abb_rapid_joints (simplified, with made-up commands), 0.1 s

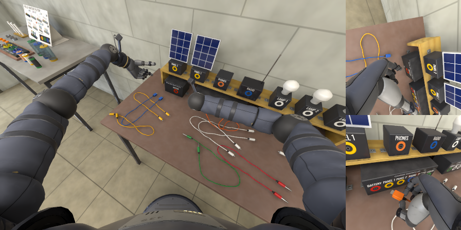R joints 61 28 -83 90 22 -95 143, 616 -162 93, 40 14 -90, 32 -95 -1, 4, tips 18 33 106, 18 60 108, 7 45 63, -10 43 56, -22 42 50. L joints 74 22 -65 39 101 -62 84, 755 112 231, 9 -96 -25, -43 -26 87, 71, tips 15 12 123, 15 -104 124, 6 -44 74, -10 -40 66, -21 -39 60. Torso joints 772. Base. Head 0 53. Camera 125 0 655, 61 0 -80, 0 -100 0
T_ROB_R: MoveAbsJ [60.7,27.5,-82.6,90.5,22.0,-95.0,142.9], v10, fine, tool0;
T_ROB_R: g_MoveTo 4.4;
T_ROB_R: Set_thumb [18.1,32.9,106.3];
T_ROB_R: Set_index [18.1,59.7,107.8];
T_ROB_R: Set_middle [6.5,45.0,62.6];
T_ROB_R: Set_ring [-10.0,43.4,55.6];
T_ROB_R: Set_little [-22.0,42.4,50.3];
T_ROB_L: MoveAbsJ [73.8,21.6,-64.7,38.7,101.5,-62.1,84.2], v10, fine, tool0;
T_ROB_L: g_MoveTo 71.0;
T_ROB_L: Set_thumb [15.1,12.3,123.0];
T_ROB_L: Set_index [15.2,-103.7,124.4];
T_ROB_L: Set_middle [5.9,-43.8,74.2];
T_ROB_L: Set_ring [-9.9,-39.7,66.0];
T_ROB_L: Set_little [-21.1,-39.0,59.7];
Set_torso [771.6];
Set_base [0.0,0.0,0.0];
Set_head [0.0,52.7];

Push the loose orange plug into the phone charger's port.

T_ROB_R: MoveAbsJ [62.1,25.2,-80.8,86.4,24.3,-101.1,147.1], v200, fine, tool0;
T_ROB_R: g_MoveTo 0.0;
T_ROB_R: Set_thumb [18.1,40.0,102.3];
T_ROB_R: Set_index [20.1,51.0,103.1];
T_ROB_R: Set_middle [6.6,45.0,62.7];
T_ROB_R: Set_ring [-10.4,43.5,55.3];
T_ROB_R: Set_little [-21.5,41.8,50.3];
T_ROB_L: MoveAbsJ [73.9,21.6,-64.7,38.8,101.5,-62.1,84.2], v10, fine, tool0;
T_ROB_L: g_MoveTo 71.2;
T_ROB_L: Set_thumb [15.1,12.0,123.1];
T_ROB_L: Set_index [15.1,-105.7,124.2];
T_ROB_L: Set_middle [6.1,-43.6,73.9];
T_ROB_L: Set_ring [-9.9,-39.8,65.9];
T_ROB_L: Set_little [-20.8,-38.9,59.7];
